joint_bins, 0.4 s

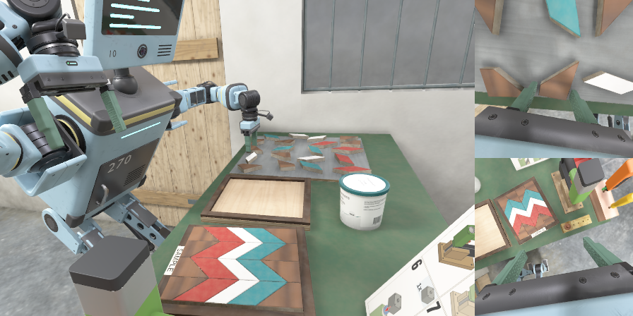R joints 163 66 -77 120 -70 115 -123, 399 -332 331, 33 -8 -94, -1 -100 8, 110. L joints 133 97 -99 128 88 -90 31, 356 455 33, -1 0 -100, 0 -100 0, 64. Torso joints 265. Base. Camera 814 -640 444, -41 84 -36, 91 41 -7

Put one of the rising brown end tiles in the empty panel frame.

128 128 128 128 128 128 128 255 129 128 130 128 129 126 128 119 128 128 128 128
